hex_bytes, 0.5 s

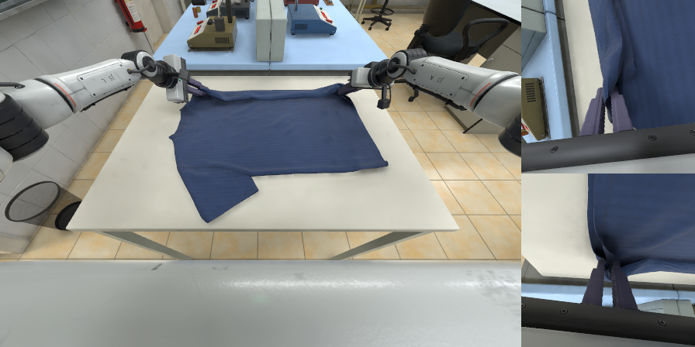R 329 396 649, -14 70 70, -99 -10 -9, 13. L -219 395 641, 34 68 65, 0 70 -72, 11. Base. Head 0 57. Camera 1230, 0 84 55, 100 0 0

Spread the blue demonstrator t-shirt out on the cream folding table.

800800800800800800CC38017F77F7800800800D5F800800800800800
